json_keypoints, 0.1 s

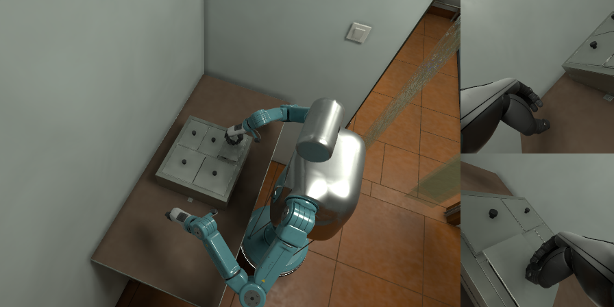R 417 -141 184, 0 0 -100, 97 26 0, 14, tips 16 30 124, 21 59 125, 4 57 125. L 491 332 208, 20 -3 -98, -97 14 -20, 28, tips 15 -25 125, 22 -69 125, 4 -69 126. Base. Camera 226 656 1426, 12 -50 -86, -93 -35 7
{"right": {"points": [416.5, -141.8, 303.6, 400.6, -145.8, 183.6, 433.2, -137.2, 183.7], "thumb": [15.8, 29.6, 124.3], "index": [21.4, 59.3, 125.5], "middle": [4.4, 57.3, 125.1]}, "left": {"points": [467.0, 336.0, 325.2, 467.8, 335.5, 202.8, 514.6, 328.9, 212.7], "thumb": [14.9, -25.3, 124.8], "index": [21.7, -68.6, 125.3], "middle": [4.5, -68.6, 125.5]}, "base": [0.0, 0.0, 0.000]}

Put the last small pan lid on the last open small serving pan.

{"right": {"points": [415.5, -141.6, 301.6, 406.4, -143.5, 181.6, 425.7, -138.4, 181.7], "thumb": [17.8, 44.7, 120.2], "index": [20.9, 48.8, 121.6], "middle": [4.7, 52.8, 123.2]}, "left": {"points": [467.2, 336.1, 325.0, 467.8, 335.6, 202.6, 515.0, 329.0, 212.5], "thumb": [15.0, -24.8, 124.8], "index": [21.6, -69.3, 125.3]}}
